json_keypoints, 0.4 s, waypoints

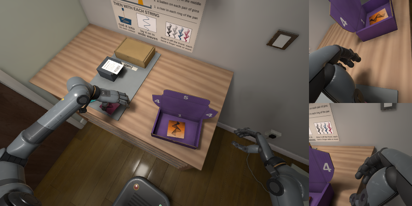R 623 -195 1008, 0 71 -70, 99 10 10, 30, tips 17 24 123, 26 70 124, 6 70 124, -15 70 121. L 470 367 954, -1 0 -100, -70 71 0, 96, tips 17 17 120, 29 -109 121, 6 -111 123, -18 -111 119. Base. Camera 321 5 1636, 36 27 -89, 55 -84 -3
{"right": {"points": [623.3, -281.2, 1091.8, 598.2, -197.9, 1005.5, 647.6, -193.0, 1010.3], "thumb": [16.9, 23.7, 123.4], "index": [25.6, 70.0, 124.5], "middle": [5.6, 70.1, 124.2], "ring": [-14.7, 70.4, 120.9]}, "left": {"points": [470.8, 367.2, 1074.1, 429.5, 408.3, 954.2, 510.7, 325.4, 954.0], "thumb": [16.8, 17.1, 120.0], "index": [29.4, -109.4, 121.4], "middle": [5.6, -110.5, 122.8], "ring": [-18.4, -111.2, 119.4]}, "base": [0.0, 0.0, 0.000]}

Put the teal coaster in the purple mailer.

{"right": {"points": [623.5, -281.2, 1091.7, 598.2, -198.0, 1005.3, 647.8, -193.0, 1010.1], "thumb": [17.0, 23.3, 123.4], "index": [25.5, 70.1, 124.4], "middle": [5.6, 70.8, 124.3], "ring": [-14.8, 70.3, 121.0]}, "left": {"points": [465.5, 521.2, 1059.8, 416.6, 554.3, 940.3, 511.0, 487.0, 939.3], "thumb": [17.0, 16.2, 120.0], "index": [29.3, -110.0, 121.4], "middle": [5.6, -111.2, 122.2], "ring": [-18.3, -111.2, 119.5]}, "base": [-0.1, 0.0, 0.000]}
